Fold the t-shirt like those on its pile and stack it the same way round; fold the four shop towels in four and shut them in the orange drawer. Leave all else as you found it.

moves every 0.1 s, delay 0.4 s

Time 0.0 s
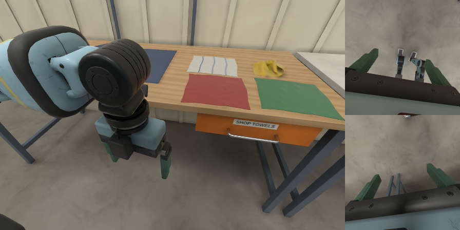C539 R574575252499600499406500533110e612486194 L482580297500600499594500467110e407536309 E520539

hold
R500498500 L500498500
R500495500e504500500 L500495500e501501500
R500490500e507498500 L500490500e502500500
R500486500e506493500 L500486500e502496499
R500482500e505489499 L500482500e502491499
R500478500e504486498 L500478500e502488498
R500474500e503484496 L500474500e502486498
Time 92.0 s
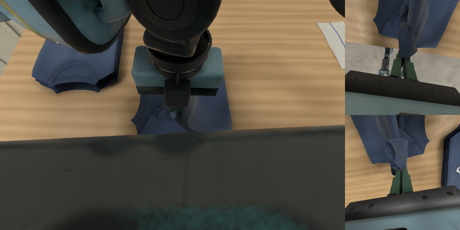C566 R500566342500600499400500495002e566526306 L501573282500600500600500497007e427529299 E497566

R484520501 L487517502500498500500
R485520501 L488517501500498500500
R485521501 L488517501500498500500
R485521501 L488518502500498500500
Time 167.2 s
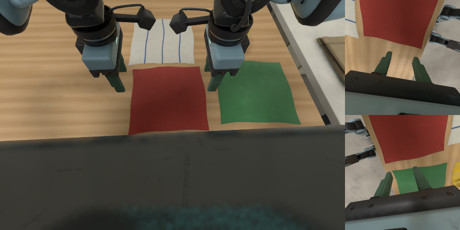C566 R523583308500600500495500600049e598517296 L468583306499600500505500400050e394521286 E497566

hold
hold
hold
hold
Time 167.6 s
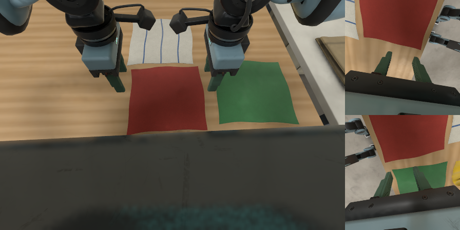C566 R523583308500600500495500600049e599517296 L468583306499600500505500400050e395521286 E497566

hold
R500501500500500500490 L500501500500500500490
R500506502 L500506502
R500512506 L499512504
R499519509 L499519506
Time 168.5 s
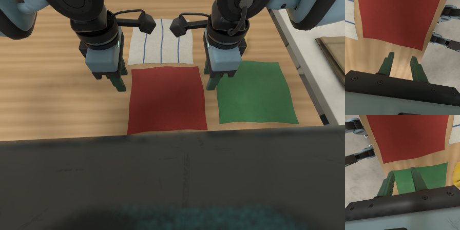C566 R523587309500600500495500600039e599519297 L468587307499600500505500400040e395522286 E497566

R500527512501499500500 L499528508501499500500
R500527511 L499528508
R500528509500499500500e494513504 L499528507500499500500
R499528507500499500500 L499528505
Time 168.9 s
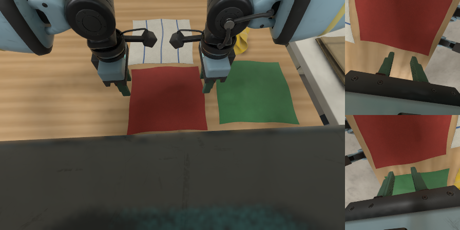C566 R523599314500600499493501600039e597525299 L468599311500600500507500400040e396529288 E497566

R500527505 L499528503500499499500
R500523502500499500500 L500523502
R500516500 L500516501
R500508500 L500508500
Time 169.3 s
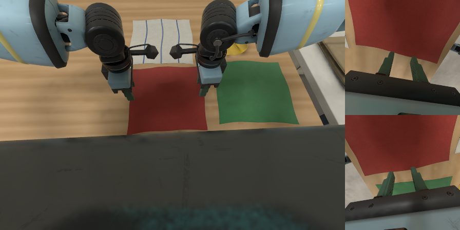C566 R523611319500600500492500600039e594532301 L467611314499600500508500400040e397535290 E497566

hold
hold
hold
hold
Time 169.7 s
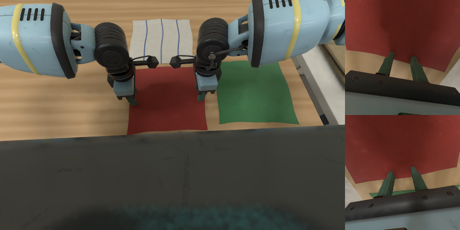C566 R523620320500600500491500600039e593537302 L467620315500600500509500400040e398541290 E497566

hold
R501500499 L501500500
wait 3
R500501500
R500502500 L500502500
R500503500 L500503500
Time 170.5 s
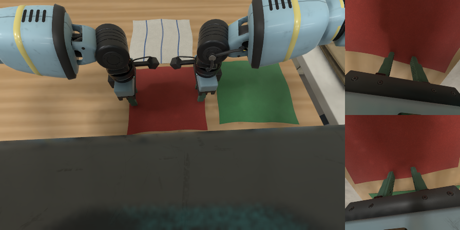C566 R523620320500600500491500600039e593538302 L467620315500600500509500400040e398541290 E497566

R500503500 L500503500
R500503500 L500503500
R500503500 L500503500
R500503500 L500503500
R500504500 L500503500
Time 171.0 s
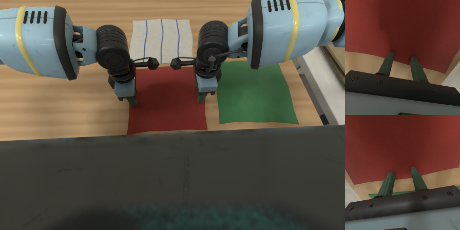C566 R523621320500600500491500600039e593538302 L467621315500600500509500400040e398542290 E497566

L500503500
R500503500 L500504500
hold
L500503500
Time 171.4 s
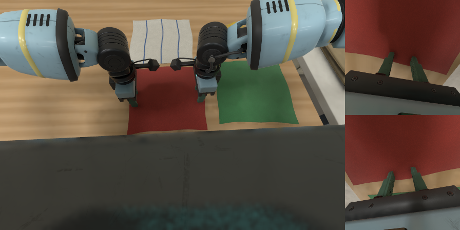C566 R523622320500600500491500600039e593539303 L467622315500600500509500400040e398543291 E497566

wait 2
R500503500500500500493 L500503500500499500493
R500502500
hold
R500503501
R500503501501500500494 L499502501500500500494
hold
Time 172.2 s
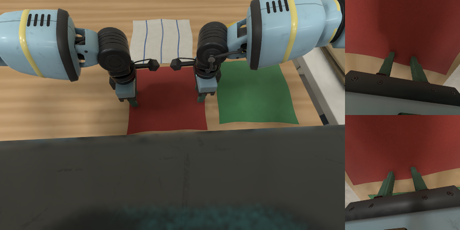C566 R523622320500600500491500600037e593539303 L468622315500600500509500400033e399543291 E497566

L499503501
hold
R500502501500500500495 L499503500500500500494
R500503501
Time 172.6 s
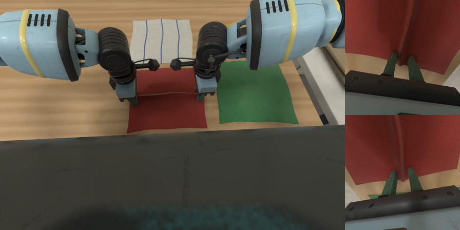C566 R523622320500600500491500600027e593539303 L468622315500600500509500400027e399543291 E497566

hold
hold
R501503501500500500493 L500503501500500500495
hold
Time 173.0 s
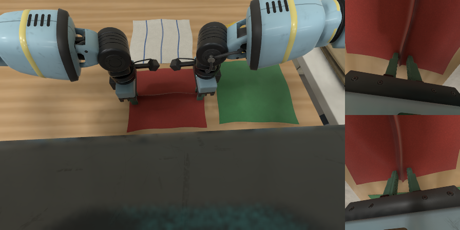C566 R523622320500600500491500600022e593539303 L467622315500600500509500400021e399543291 E497566

hold
hold
R500503501500500500495 L499503500500500500494
hold
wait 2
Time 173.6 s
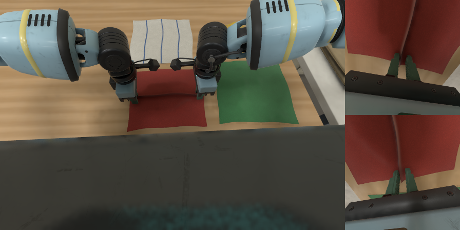C566 R523622320500600500491500600015e593539303 L468622315500600500509500400016e399543291 E497566

R501503500501500500497 L499503501500500500496
hold
L500503500500500500503
hold
R501503501500500500495 L499503499500500500495
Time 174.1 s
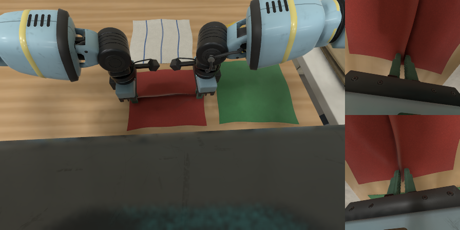C566 R523622320500600500491500600010e593539303 L468622315500600500509500400011e399543291 E497566

hold
R500504501
L500503500
R501503501
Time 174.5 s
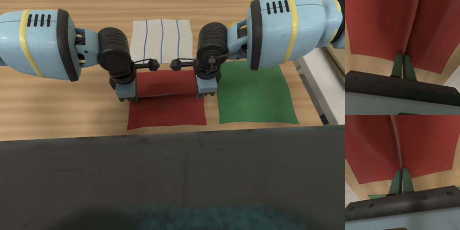C566 R523622320500600500491500600005e593539303 L468622315500600500509500400005e399543291 E497566

L500504500
hold
L500503500
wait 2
R500499500500501500500 L500498499
R500493500 L500492499499500500500
R500485500 L500483500
R501478499499501500500 L500477498
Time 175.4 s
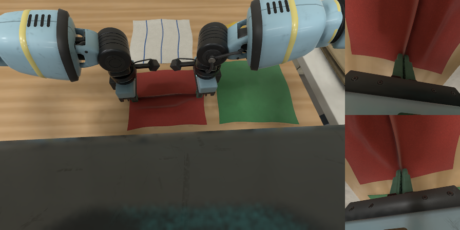C566 R523622320500600500491500600002e593539303 L468622315500600500509500400002e399543291 E497566

R501476497 L500475497
R500476496 L500475497
R500477495 L500476496
R500476495 L500477495e498485498
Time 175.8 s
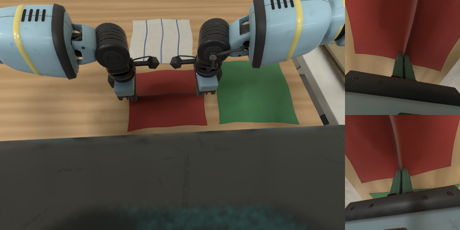C566 R523618319500600501491499600002e594537302 L467618314500600499509499400002e398541290 E497566

R500477492 L500478491
R501478489 L500478489500501500500
R501481486e504486496 L501480487
R501483483500501500500 L501483484
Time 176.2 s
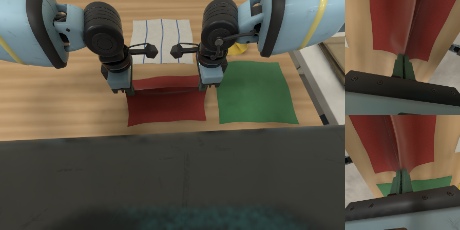C566 R523608318500600500492500600002e596532301 L468607313500600500509500400002e396536289 E497566

R501485481 L501485483
R501486480 L501486482500501500500
R500486480499501500500 L501486481
R500489483 L501489484499501500500
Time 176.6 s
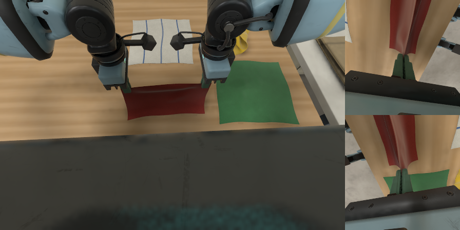C566 R523598313500600500492500600002e597526299 L468598308500600500508500400002e395530288 E497566

R500500496496501499500 L500501496496501500500
R500512510494500499500 L499512510493500500500e502506503
R500518517492500500500 L499517517492500499500
R499517517492500500500 L499517518493500499500
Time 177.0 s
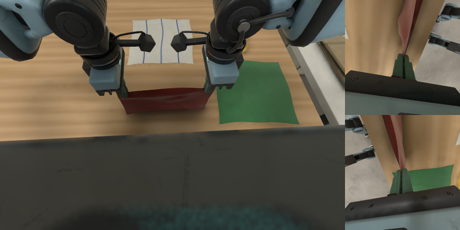C566 R524591305500600500493500600002e599522298 L468591301500600500507500400002e393526286 E497566

R499516516492500499500 L499516516492500500500
R499515517492500499500 L498515516492500500500
R500515517491500500500 L499515517491500499500
R500514518491500500500 L499515518491500499500
